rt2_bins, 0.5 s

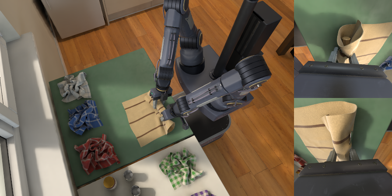R 395 39 822, 27 23 -94, -96 4 -26, 37. L 394 124 822, 25 -25 -94, 96 -4 27, 33. Base. Camera 651 490 1867, -19 -44 -88, -90 44 -3

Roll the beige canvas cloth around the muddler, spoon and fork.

0 130 128 129 131 179 130 177 131 128 130 129 180 127 190 128 128 128
